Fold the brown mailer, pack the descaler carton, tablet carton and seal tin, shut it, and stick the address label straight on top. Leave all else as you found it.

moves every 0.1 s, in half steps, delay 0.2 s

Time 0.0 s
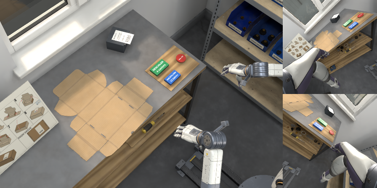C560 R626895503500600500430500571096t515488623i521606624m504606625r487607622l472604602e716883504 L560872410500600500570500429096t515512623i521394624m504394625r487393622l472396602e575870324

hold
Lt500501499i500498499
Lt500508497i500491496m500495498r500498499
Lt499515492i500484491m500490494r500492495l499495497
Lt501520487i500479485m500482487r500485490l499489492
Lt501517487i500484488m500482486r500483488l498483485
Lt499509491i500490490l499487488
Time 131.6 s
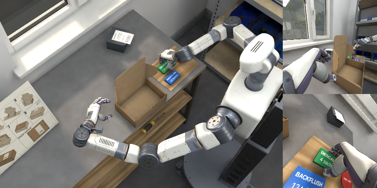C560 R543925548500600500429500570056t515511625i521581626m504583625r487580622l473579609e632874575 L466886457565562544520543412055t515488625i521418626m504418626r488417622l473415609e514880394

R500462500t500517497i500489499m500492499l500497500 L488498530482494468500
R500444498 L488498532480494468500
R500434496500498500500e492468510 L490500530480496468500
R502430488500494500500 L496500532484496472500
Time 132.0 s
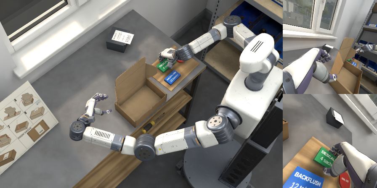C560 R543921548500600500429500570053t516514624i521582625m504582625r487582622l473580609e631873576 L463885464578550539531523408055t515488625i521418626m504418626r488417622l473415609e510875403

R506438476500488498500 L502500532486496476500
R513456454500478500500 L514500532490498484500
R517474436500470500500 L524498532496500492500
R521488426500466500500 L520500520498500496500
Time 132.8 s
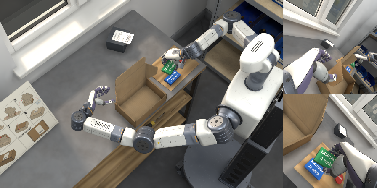C560 R547904530500600500412500547053t516514624i521582625m504581625r487581621l473577609e628866577 L466884475587534535537500407055t515488625i521418626m504418626r488417622l473415609e509874410

R521496422498464498500
R517496426498464498500
R511496426500464500500
R493498436500464500500
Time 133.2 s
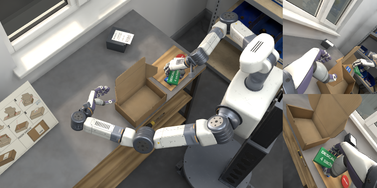C560 R552903513500600500402500522053t516514624i521582625m504582625r487582621l473577609e624866576 L466884475587534535537500407055t515488625i521418626m504418626r488417622l473415609e509874410

R471498446498464500500
R447500457498462500500
R432500465500462500500e456486479
R424500469500464500500e454482479
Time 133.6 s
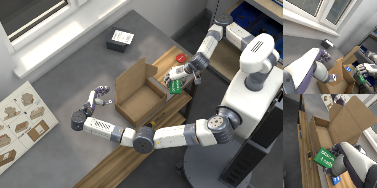C560 R550902499500600500400500495053t516514624i521582625m504582625r487582621l473577609e616867572 L466884475587534535537500407055t515488625i521418626m504418626r488417622l473415609e509874410

R420500469498464502500
R418502471498464502500
R420502471500464502500
R422500471500464500500
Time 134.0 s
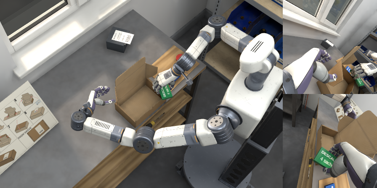C560 R535903492501600500405501467053t516514624i521582625m504582625r487582621l473577609e606864567 L466885475587534535537500407055t515488625i521418626m504418626r488417622l473415609e509874410

R422500471500464500500
R428500473498468502500
R436500475498472502500
R456500483500480502500
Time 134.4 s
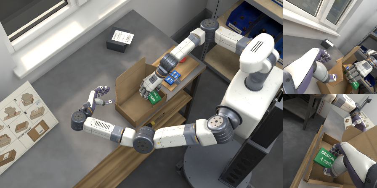C560 R518903486501600501418501443053t515514624i521582625m504582625r487582621l473577609e595862559 L466884475587534535537500407055t515488625i521418626m504418626r488417622l473415609e509874410

R474500492500488502500
hold
hold
hold
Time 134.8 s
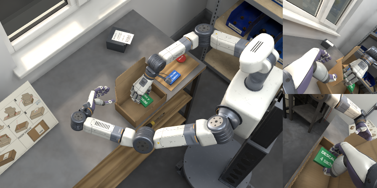C560 R508903482500600500428500431053t515514624i521582625m504582625r487582621l473577609e588862551 L466885475587534535537500407055t515488625i521418626m504418626r488417622l473415609e509874410

R500500500
hold
L502498500
L504496500
L504496500
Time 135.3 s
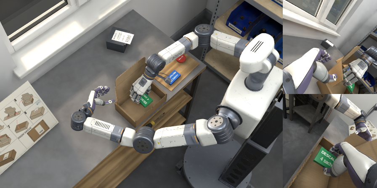C560 R508903482500600500428500431053t515514624i521582625m504582625r487582621l473577609e588862551 L466884475587534535537500407055t515488625i521418626m504418626r488417622l473415609e509874410

hold
hold
R486536492
R474572484
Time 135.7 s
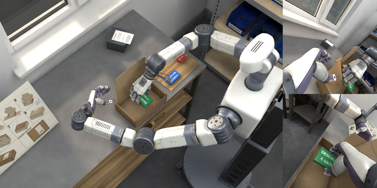C560 R508903482500600500428500431053t515514624i521582625m504582625r487582621l473577609e588862551 L467884475587534535537500407055t515488625i521418626m504418626r488417622l473415609e509875409

R478586484e490536468
R488578492e498530480
R498562498
R502550500 L504498502t500499500m500501500r500503500l500502500
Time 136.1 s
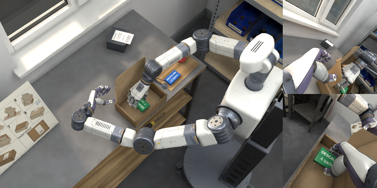C560 R504915480500600500428500431053t515514624i521582625m504582625r487582621l473577609e586867546 L467884475587534535537500407055t515488625i521418626m504418626r488417622l473415609e509874409

R500534500 L522498508500504500500t500494500i500503500m500502500
R500526498 L540500513500508500500t500499500i500501500m500501500r500501500l499500500
R502516500 L544498519500508500500t500501500
L538498521500506500500t500499500i500501500m500501500r500501500l500501500e512524488
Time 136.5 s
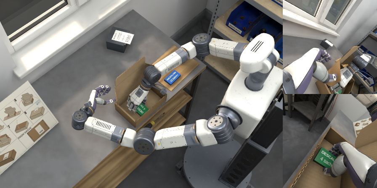C560 R503926480500600500428500431053t515513624i521581625m504581625r487581621l473577609e587873544 L469884476588534534536500407053t515487625i521419626m504418626r488419622l473417609e510876409

L530500522500504498500t501500500e510518490
L524500520t501496500i500505500m500505500r500505500l500504500
L518500518500494500500t501498500i500501500m500501500r500506500l500506500
L514500514500490500500t501493499i500502499m500501499
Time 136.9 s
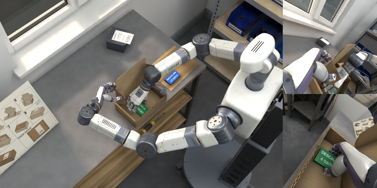C560 R503926480500600500428500431053t515513624i521581625m503581625r487581621l473577609e587873544 L478883479589535529531500405051t514486624i521420626m504419626r488420622l473418609e513881406

L510500510500486500500i500502499
L506498510500482500500t502493500i500503500m500502500r500502500l500502500
L502498508500478498500t502495500i500503500m500503500r500503500l500502500
L502500508502478498500t501495500i500503500l500503500
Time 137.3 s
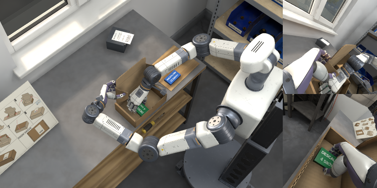C560 R503926480499600500428500431053t515513624i521581625m503581625r487581621l473577609e587873544 L481883482587535535537500407044t514481624i521424625m504422625r488425622l473423609e516886403

L502500506502480500500t501495500i500503500m500503500r500503500l500503500
L500500506500480500500i500503500m500503500r500503500l500503500
R502508500 L498500506500480500500t501496499i500503500m500503500r500503500l500503500
R502502500t500514499i500494500m501496500r500499500 L498500506500480498500t501495499i500503500m500503500r500503500l500503500
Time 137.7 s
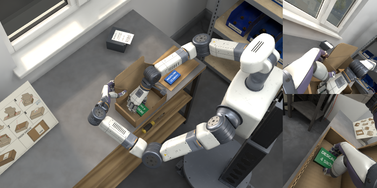C560 R503926480499600500428500431053t515513624i521581625m503581625r487581621l473577609e587873544 L482882484581534548551500414036t514477624i521427625m504425625r488428622l473426609e520891397

R500500500t500505500i500498500m500499500 L498502504500480498500i500503500m500503500l500503500
Rt500499500i500501500m500501500r500501500l500501500 L500500504500482500500r500502500
R502500500t500497500i500503500m500503500r500503500l500504500 Lt501496500i500503500m500502500r500502500l500502500
Rt500495500i500505500m500505500r500506500l500505500 L500500502500496500500t501495500i500503500m500502500l500502500
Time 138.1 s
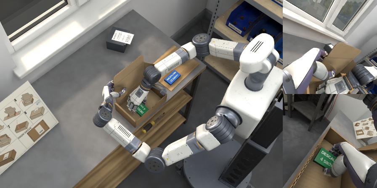C560 R503926480500600500428500431054t515512624i521581625m504581625r487581621l473577609e587873544 L481882486573534559563500422029t515473623i521430625m504429625r488432622l473430609e523894392

Rt500493500i500506500m500507500r500506500l500511500 Lt501495499i500504499r500502500
R500496500t500496500i500504500 Lt501494499i500505499m500502500r500503500l500502500
R500482500i500501500 Lt501494499
R498462500m501500500l500501500 Lt501493498i500505499m500502499
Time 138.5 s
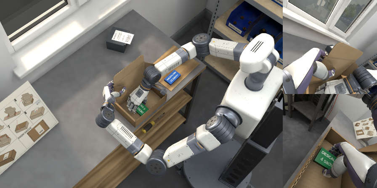C560 R504926480500600500428500431064t515507624i521587625m504586625r487587621l473585610e587873544 L481882486570534563567500425025t515471624i521432625m504431625r488434622l473432609e524895391

R498446500 Lt501493498r500502499
R500436500m500499500 Lt501492498i500506499m500503500r500502499l499502500
R500426500e492458512
R504426502500502500500t500498500i500503500m500502500r500503500l500502499 Li500505499m500502500l500502500
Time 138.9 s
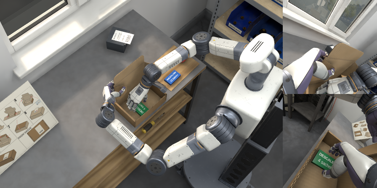C560 R503919480500600500428500431068t515505624i521588625m504589625r487588621l473590609e586869545 L481882486570534563567500426019t515468623i521434625m504433624r488436622l473434609e524895391

R522448508500516500500 Lt500493499i500506499m500502500l500502500
R542480515500530498500i500502500 Lt500493498m500502499l500502500
R550496517498536498500 Lt500493498i499506498m500503499l500502500
R550496517498536500500 Lt501493498i499506499m500503500l500503500
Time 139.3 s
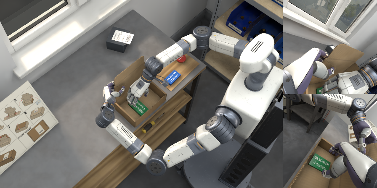C560 R505905480500600500425500434071t515504624i521590625m504590625r487590621l473591608e586862549 L481882486570534563567500426013t515464623i521437625m505436624r488437621l472436609e525895391

R552498517498536500500
R552498517498536500500 Li500505499
R550498517500536498500e524500524 Lt500494498i500506498m500502499l500502500
R550498517500536498500 Lt500493498
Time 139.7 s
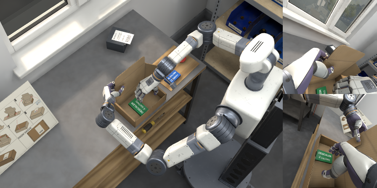C560 R516904484499600499410499457072t515504624i521590625m504590625r487591621l473592608e593863557 L481882486570534563567500426006t515461622i520440625m505439624r488437621l472439609e524895391

R550496517498536498500
R552496517498536500500
R550496517500538500500 Lm500502500
R550496517500538500500
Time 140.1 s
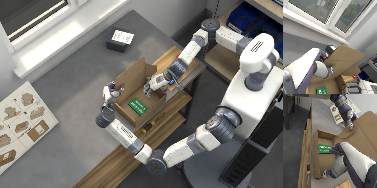C560 R527903487499600498402499483072t515504624i521590625m504590625r487591621l473592608e599864562 L481882486570534563567500426006t515461622i521441624m505440624r488437621l472441609e524895391

R550498515498536498500
R552498517498536498500 Lt500492497i500506498m500502499l500501500
R550496521500536498500e508506504
R546496529500536498500e510502506
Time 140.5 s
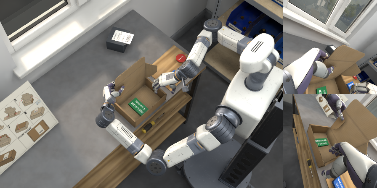C560 R538902491498600497401498510072t515504624i521590625m504590625r487591621l473592608e602867563 L481882486570534563567500426005t515461622i521441624m505440624r488437621l472441609e524895390

R537496544500536498500e520502514
R529494564500538498500e532500524
R521492584498538498500e546494533 Lt500492498
R513492594498536498500e556492537
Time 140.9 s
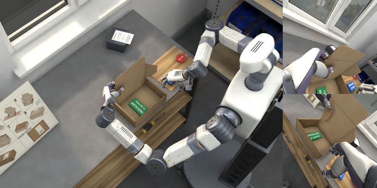C560 R548901497497600496407499537072t515504624i521590625m504590625r487591621l473592608e606868565 L481882486570534563567500426005t515461622i521441624m504440624r488437621l472442609e525895391

R509502592500532498500e556494533
R507514580500528500500e552500527
R505536554500520500500e540512515
R504550532500512500500e530520504 Li500507498m500503499l500501500
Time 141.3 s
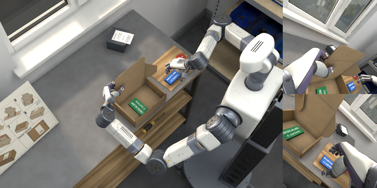C560 R552900516497600496420500560072t515504624i521590625m504590625r487591621l473592608e617867573 L481882486570534563567500426005t515461623i521441624m504440624r488437621l472442609e525895390

R502542514
R500526506500502500500
Lt500491497l501502499
hold
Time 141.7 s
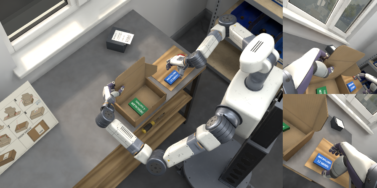C560 R553908524496600496427500568072t515504624i521590625m504590625r487591621l473592608e624870575 L481882486570534563567500426005t515461623i521441625m504441624r488437621l472442610e524895390

R500500500
hold
R500504500 Lm500503499l500501500
R496526504
R492550510500502500500t500505500i500495500m500495500r500495500l500496501
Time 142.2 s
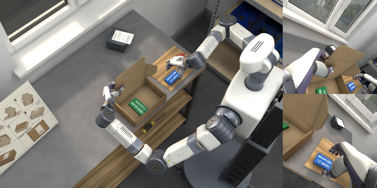C560 R552910525496600496427500568072t515504624i521590625m504590625r487591621l473592608e625871574 L481882486570534563567500425005t515461623i521441625m504441624r488437621l473443609e524895391

R492556510t500506500i500497500m500499500
R496550506t500504500i500496500m500496500
R498540502t500506500i500497500e504510496
R500534502t500500501i500499500
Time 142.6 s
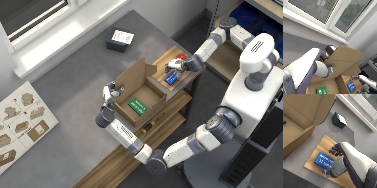C560 R551919526497600496427500569065t515508624i521587625m504588625r487587621l473589609e626874573 L481882486570534563567500425005t515461623i521441625m504441624r488437621l472442609e524895391

R500520502t500499500
hold
hold
Rt500505500i500494500m500494500r500494500l500493500
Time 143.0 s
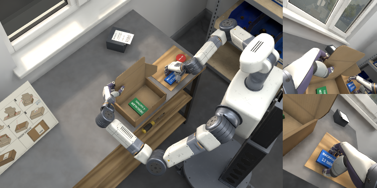C560 R551925526496600496428500569062t515509624i521585625m504585625r487586621l473588609e627876573 L481882486570534563567500425005t515461623i521441625m504441624r488437621l472442609e524895391

Rt500512500i500488500m500488500r500488500l500487500
Rt500512500i500488500m500488500r500488500l500488500
Rt500502500i500497500m500497500r500495500l499496500
Rt500506499i500499500m500502500r501500500
Rt500514498i500496499m500501499r500499500
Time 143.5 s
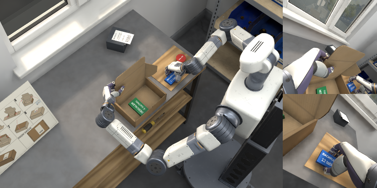C560 R551925526496600496428500569047t515515625i521577626m504577625r487576621l473576609e628876573 L481882486570534563567500425005t515461623i521441625m504441624r488437621l472442609e524895391

Rt501518497i500493499m500498499
Rt500515498
Rt500517497i500489498m500493499l500497500
hold
R498498500
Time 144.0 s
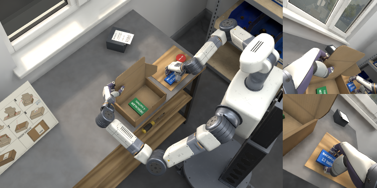C560 R551925526496600496428500569045t516517624i521577625m504577625r487577622l472576609e628876573 L481882486570534563567500425005t515461623i521441625m504441624r488437621l472442609e524895391

R500482500i500490499m500495499r500497499
R500464500
R500444500
R500434496
R498432482500494500500e474468504
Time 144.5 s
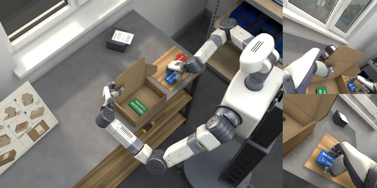C560 R551921526496600496428500569045t516517624i521577625m504577625r487576621l472574609e627875573 L481882486570534563567500425005t515461623i521441625m504441624r488437621l472442609e524895391

R498436466500488500500
R497450440502478500500
R495472418500472498500
R493486404500468498500
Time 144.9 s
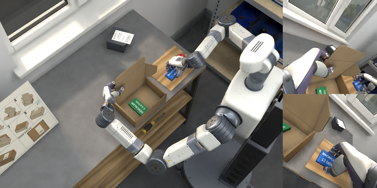C560 R551907523496600496425500566045t516517624i521577625m504577625r487576621l472574609e622869574 L481882486570534563567500425005t515461623i521441625m504441624r488437621l472442609e524895391

R493490402500464500500e440500463
R489494416500464500500e450492469
R481496434498464500500
R469498454498464500500
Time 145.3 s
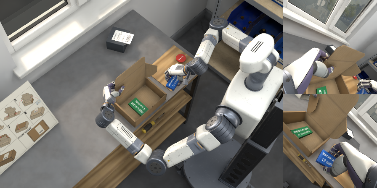C560 R549903503498600496411500547045t516517624i521577625m504577625r487576621l472574609e610869568 L481882486570534563567500425005t515461623i521441625m504441624r488437621l472442609e524895391

R460500471500464502500
R456500483500464502500
R454500487498464500500t499517497r501498500
R454500487498464500500
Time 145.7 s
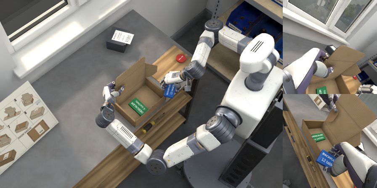C560 R543902493499600496402500521045t516517624i521577625m504577625r487576621l472574609e604867564 L481882486570534563567500425005t515461623i521441625m504441624r488437621l472442609e525895391

R454502487498464500500
R452502487500462500500
R454500489500464502500e486484494
R454500487498464502500e484484492
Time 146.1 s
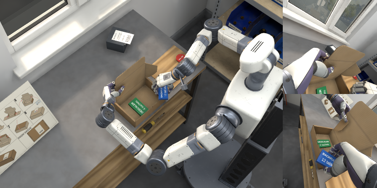C560 R534903489501600495400501494045t515517624i521577625m504577625r488577622l472574609e602865564 L481882486570534563567500425005t515461623i521441625m504441624r488437621l472442609e525895391

R454502487498464500500
R454502487500464500500
R452500487500464502500
R454500487500464502500
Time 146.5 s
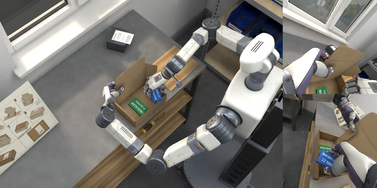C560 R524903487502600495405501468045t515517624i521577625m504577625r488577622l472574609e598862562 L481882486570534563567500425005t515461623i521441625m504441624r488437621l472442609e525895391

R454500487498464500500
R458500487498468500500 Li499506499m500504499l501501499
R464500490500472502500
R476500492500480502500
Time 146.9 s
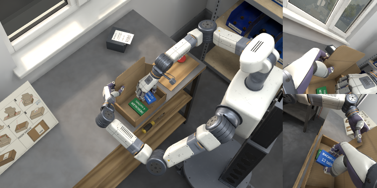C560 R514903484504600496418501443045t515517624i521577625m504577625r488577622l472574609e592861556 L481882486570534563567500425005t515461623i521441625m504441624r488437621l472442609e525895391

R486500496500488500500
Lt500490497i500507498m500505498l500499500
hold
R500500500500500502500 Lt500488496
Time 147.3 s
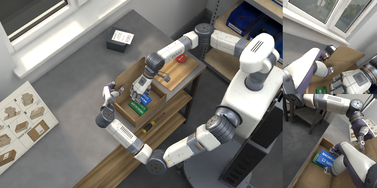C560 R508903482504600496427500431045t515517624i521577625m504577625r488577622l472574609e588861551 L481882486570534563567500425005t515461623i521442625m504441625r488437621l473443609e525895391

Lt501487495i500508497
Lm500506498l499499500
Re500522492 Li499508497
Re504550482
